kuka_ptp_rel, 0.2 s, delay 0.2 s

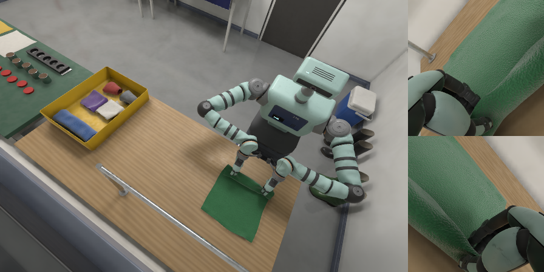R joints 83 53 -77 125 75 -103 127, 475 -93 845, -2 0 -100, 100 -1 -2, 10, tips 13 28 105, 18 51 106, 3 51 106. L joints 82 51 -75 125 75 -104 126, 473 86 844, -2 0 -100, -100 1 2, 7, tips 14 -31 103, 18 -50 104, 4 -50 104. Torso joints 178. Base. Camera 940 -118 1832, -48 -21 -85, -53 84 10

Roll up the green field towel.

R: PTP_REL {A1 1.22, A2 -0.19, A3 0.83, A4 -3.86, A5 8.63, A6 1.25, A7 -4.77}
R: GRIP(0.0)
R: SET_index({index_x 0.1, index_y -1.0, index_z -0.2})
L: PTP_REL {A1 1.26, A2 -0.05, A3 0.87, A4 -3.89, A5 8.80, A6 1.34, A7 -4.79}
L: GRIP(0.0)
L: SET_index({index_x 0.2, index_y 1.3, index_z -0.3})
